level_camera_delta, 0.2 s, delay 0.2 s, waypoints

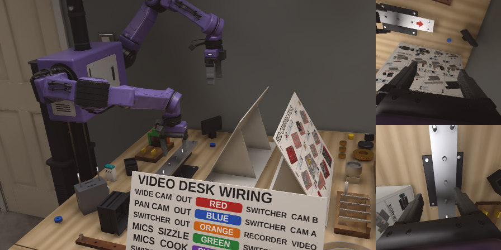R -95 635 1307, 0 100 1, -96 0 28, 72. L 80 414 1515, 0 100 0, 38 0 93, 94. Base. Camera 755, -3 37 93, 100 8 0

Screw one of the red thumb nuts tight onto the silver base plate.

R532511388499463501479 L500500499500500500500 B501500500
